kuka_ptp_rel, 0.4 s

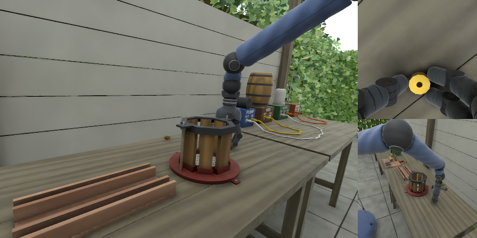R joints 4 110 -41 95 -52 17 -99, 430 -898 23, 0 0 -100, -98 -21 0, 23, tips 0 -24 177, 15 22 178, -15 22 178. Torso joints 642. Base. Camera 409 -43 297, 27 -94 -20, -96 -29 6

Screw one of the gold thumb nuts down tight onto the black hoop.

PTP_REL {A1 -0.03, A2 -0.04, A3 -0.02, A4 -0.09, A5 0.03, A6 0.04, A7 -0.06}
GRIP(3.5)
SET_thumb({thumb_x 0.0, thumb_y 10.2, thumb_z -3.9})
SET_index({index_x 0.0, index_y -7.3, index_z -2.5})
SET_middle({middle_x 0.0, middle_y -7.9, middle_z -2.4})
